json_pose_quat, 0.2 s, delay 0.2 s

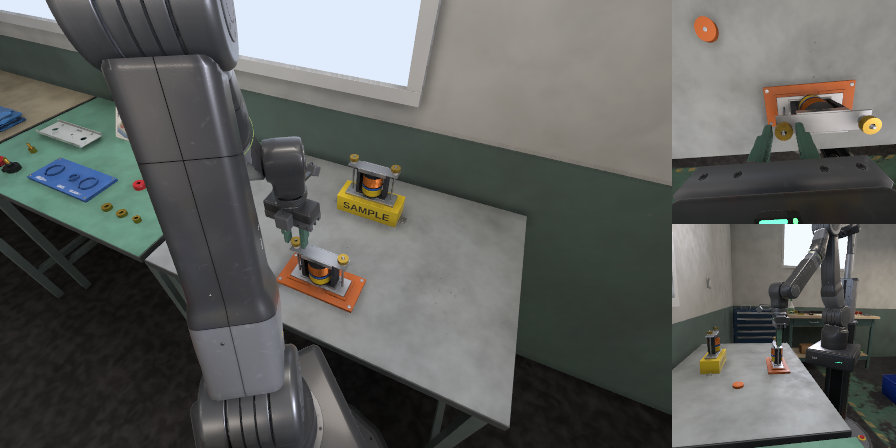R 379 -175 936, 0 0 -100, -78 -62 0, 32. Base. Head -27 47. Camera -98 -37 1508, 61 -31 -73, -45 -89 0
{"arm": {"position": [0.379, -0.175, 0.936], "rotation": [0.002, -0.901, 0.434, 0.002], "gripper": 0.032}, "base": [0.000, 0.000, 0.000], "head": [-0.470, 0.815]}

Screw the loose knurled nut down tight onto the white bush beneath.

{"arm": {"position": [0.379, -0.175, 0.935], "rotation": [0.001, -0.939, 0.345, 0.004], "gripper": 0.000}, "head": [-0.467, 0.814]}
